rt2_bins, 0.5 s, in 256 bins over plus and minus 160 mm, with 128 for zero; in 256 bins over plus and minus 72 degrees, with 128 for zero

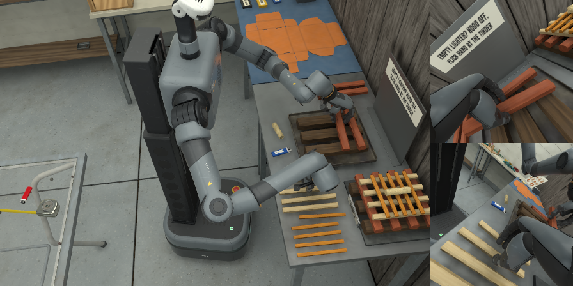R 471 -218 865, 0 0 -100, -21 98 0, 22, tips 17 27 124, 25 66 124, 6 66 125, -13 40 67. L 592 50 937, 0 -1 -100, -98 -21 0, 23, tips 16 -26 124, 25 -66 125, 6 -66 125, -13 -42 57. Base. Camera 350 -1026 2100, -16 61 -77, 99 14 -9

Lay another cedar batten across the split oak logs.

0 128 128 128 128 128 128 196 128 128 128 128 128 128 128 128 128 128 128 128 128 129 127 119 126 129 233 128 128 128 128 128 128 128 128 128 128 128 128 128 128 128
